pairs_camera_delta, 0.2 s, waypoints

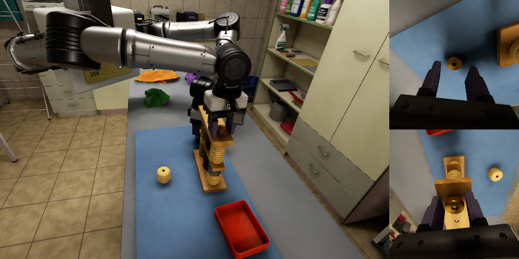R 71 -3 560, -5 81 58, -96 12 -25, 39. L 19 -3 855, -5 82 58, -33 53 -78, 45. Camera 553, 5 -81 -58

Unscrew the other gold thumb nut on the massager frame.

R: rotation rx=-1.4 ry=+21.9 rz=+15.7 | L: position x=+0 y=+0 z=+0
